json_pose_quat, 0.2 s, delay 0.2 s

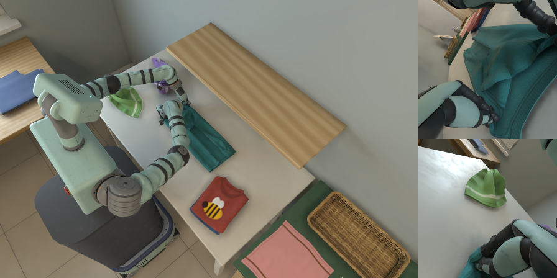R 463 179 14, 1 3 -100, -1 100 3, 0, tips 11 32 104, 18 40 105, 3 40 105. L 607 172 14, 18 -4 -98, 0 100 -4, 0, tips 12 -44 103, 18 -38 104, 2 -43 106. Base. Camera 66 -651 1276, 34 39 -86, 76 -65 0
{"right": {"position": [0.463, 0.179, 0.014], "rotation": [0.004, -0.004, 1.000, 0.013], "gripper": 0.000, "thumb": [0.011, 0.032, 0.104], "index": [0.018, 0.040, 0.105], "middle": [0.003, 0.040, 0.105]}, "left": {"position": [0.607, 0.172, 0.014], "rotation": [0.089, -0.001, 0.996, -0.019], "gripper": 0.000, "thumb": [0.012, -0.044, 0.103], "index": [0.018, -0.038, 0.104], "middle": [0.002, -0.043, 0.106]}, "base": [0.000, 0.000, 0.000]}

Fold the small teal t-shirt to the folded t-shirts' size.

{"right": {"position": [0.464, 0.166, 0.026], "rotation": [0.010, -0.004, 1.000, 0.021], "thumb": [0.018, 0.067, 0.083], "index": [0.015, 0.019, 0.091], "middle": [0.005, 0.026, 0.097]}, "left": {"position": [0.608, 0.160, 0.025], "rotation": [0.112, 0.000, 0.994, -0.009], "thumb": [0.018, -0.075, 0.082], "index": [0.015, -0.019, 0.092], "middle": [0.005, -0.028, 0.098]}}
